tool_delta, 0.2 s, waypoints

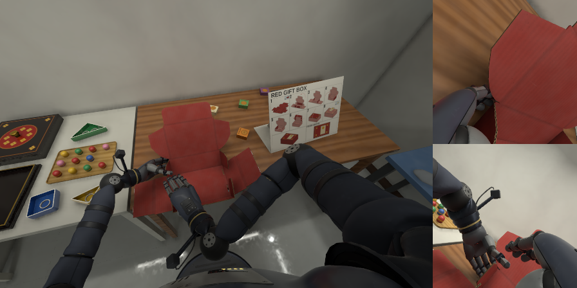R -139 568 217, -37 79 49, -49 -61 63, 96, tips 15 -12 123, 21 106 124, 4 106 126, -13 107 122, -28 104 102. L -189 619 374, 97 19 16, 24 -55 -80, 96, tips 15 24 116, 21 -117 116, 4 -119 118, -13 -119 114, -28 -116 93. Base. Head -9 52. Camera 1487, 0 78 62, 100 0 0

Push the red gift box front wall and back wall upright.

R505488514493495509500t500500500i500500500m500500500l500500500 L500500500t500500499r500500500l500500500 B500500500 E501500
